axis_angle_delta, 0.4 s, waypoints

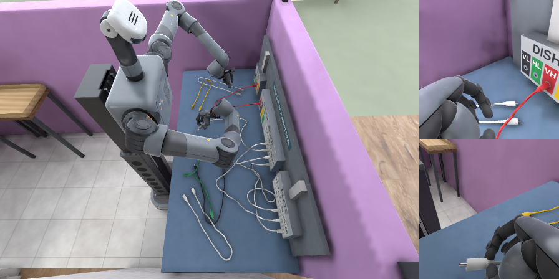R 254 95 71, -31 -35 -89, -53 84 -14, 0, tips 16 38 106, 25 54 108, 6 45 64, -14 43 56. L 446 374 138, 38 -13 -91, -12 -99 9, 6, tips 17 -31 108, 25 -62 109, 6 -44 75, -13 -41 67. Base. Camera 334 -569 984, -3 53 -85, 100 -1 -4

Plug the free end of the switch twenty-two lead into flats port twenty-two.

right position: 5.3 -8.4 1.8; rotation: -0.31 0.04 0.95 25.2; thumb: 0.4 1.3 -0.6; index: -0.1 -1.2 -0.7; middle: 0.0 0.0 0.0; ring: 0.0 0.0 0.0
left position: 0.0 0.0 0.0; thumb: 0.0 0.0 0.0; index: 0.0 0.0 0.0; middle: 0.0 0.0 0.0; ring: 0.0 0.0 -0.1
base: 0.0 0.0 0.0
